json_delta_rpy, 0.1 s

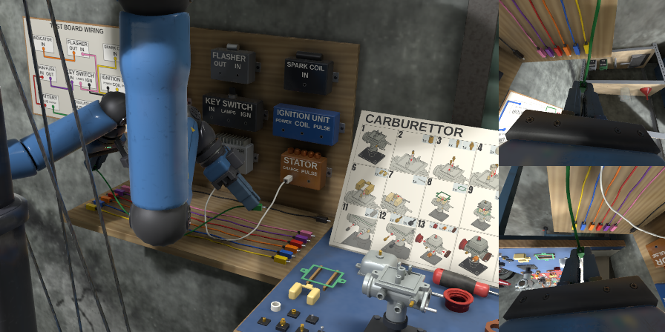R 399 -216 134, 25 -60 -76, 93 37 1, 12. L 401 227 133, 24 59 -77, -93 37 -1, 12. Base. Camera -676 -776 677, 83 44 -36, 47 -88 2

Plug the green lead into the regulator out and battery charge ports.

{"right": {"position": {"x": 4.3, "y": 11.4, "z": 5.9}, "rotation": {"roll": 0.0, "pitch": -0.1, "yaw": 4.5}, "grip": 0.00}, "left": {"position": {"x": 4.0, "y": -3.4, "z": 7.0}, "rotation": {"roll": 0.0, "pitch": 0.2, "yaw": -3.9}, "grip": 0.00}}
